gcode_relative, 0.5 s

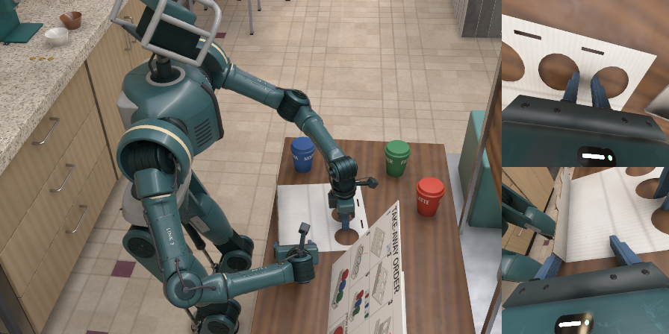R 367 -117 17, -22 83 -52, 97 24 -3, 87. L 508 -7 15, 6 1 -100, 16 -99 0, 23. Base. Camera 521 -1232 1250, -17 75 -64, 98 18 -6

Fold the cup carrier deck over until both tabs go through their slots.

T1 G91 G1 X0.0 Y0.0 Z0.0 A0.0 B0.0 C0.0 S85.0
T2 G91 G1 X-16.1 Y-2.2 Z38.5 A3.4 B-18.4 C-0.8 S0.0
